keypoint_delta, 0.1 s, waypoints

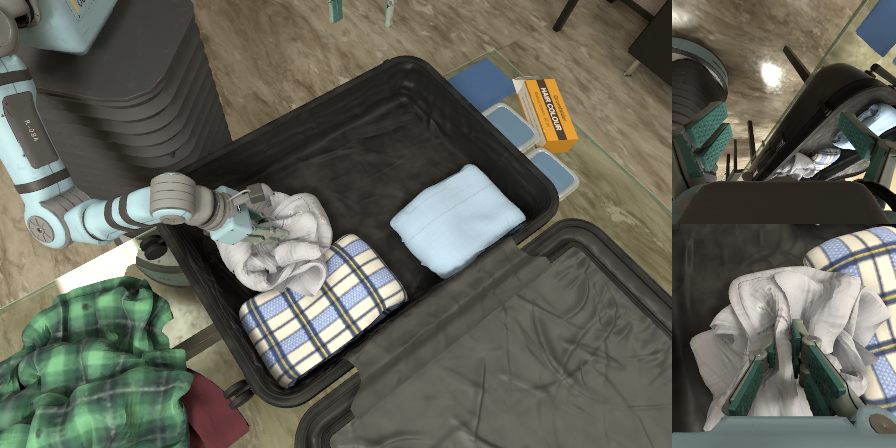R -93 762 346, 55 82 16, 32 -3 -95, 15. L 83 707 843, 7 90 -43, 87 -27 -42, 120. Camera 858, 3 90 43, 100 -3 0

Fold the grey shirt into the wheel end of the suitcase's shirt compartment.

R500506500503500493498501506 L501500500
